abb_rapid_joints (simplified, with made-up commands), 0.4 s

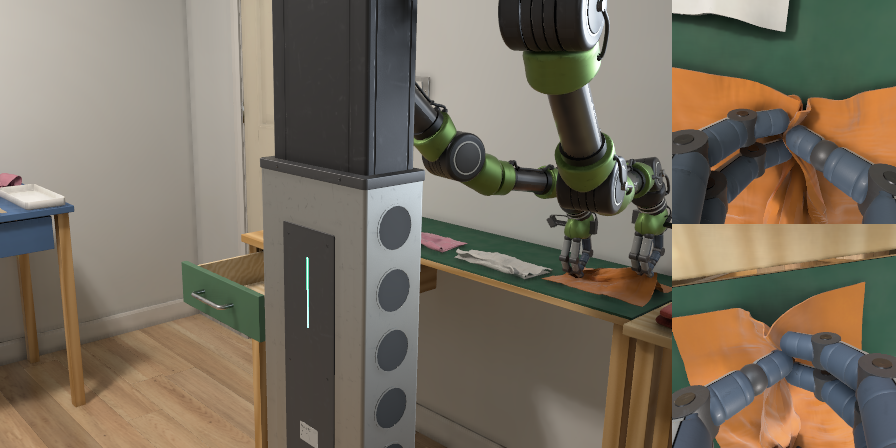R joints -14 36 55 -13 -53 -160, 726 -82 842, -1 0 -100, -100 4 1, 0, tips 0 -3 140, 12 6 143, -12 7 144. L joints -12 38 43 -12 -43 -160, 729 95 796, -1 0 -100, 100 2 -1, 0, tips 0 10 141, 12 -5 141, -12 0 144. Torso joints 644. Base. Camera -820 -828 1337, 63 74 -24, 76 -64 0
T_ROB_R: MoveAbsJ [-13.8,35.6,54.7,-12.8,-52.5,-159.6], v10, fine, tool0;
T_ROB_R: g_MoveTo 0.0;
T_ROB_R: Set_thumb [0.0,-3.2,139.8];
T_ROB_R: Set_index [11.5,6.4,143.1];
T_ROB_R: Set_middle [-11.5,7.0,143.6];
T_ROB_L: MoveAbsJ [-12.3,37.9,43.0,-12.3,-42.9,-160.4], v10, fine, tool0;
T_ROB_L: g_MoveTo 0.0;
T_ROB_L: Set_thumb [0.0,10.1,141.0];
T_ROB_L: Set_index [11.5,-5.4,141.4];
T_ROB_L: Set_middle [-11.5,-0.1,144.1];
Set_torso [643.8];
Set_base [0.0,0.0,0.0];

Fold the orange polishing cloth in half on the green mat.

T_ROB_R: MoveAbsJ [-13.7,35.8,56.5,-12.4,-54.4,-160.3], v30, fine, tool0;
T_ROB_R: Set_thumb [0.0,13.4,129.9];
T_ROB_R: Set_index [11.5,-7.7,136.1];
T_ROB_R: Set_middle [-11.5,-9.6,135.4];
T_ROB_L: MoveAbsJ [-12.3,36.8,47.4,-11.6,-46.3,-161.5], v50, fine, tool0;
T_ROB_L: Set_thumb [0.0,-11.2,130.4];
T_ROB_L: Set_index [11.5,4.5,137.6];
T_ROB_L: Set_middle [-11.5,21.9,133.1];
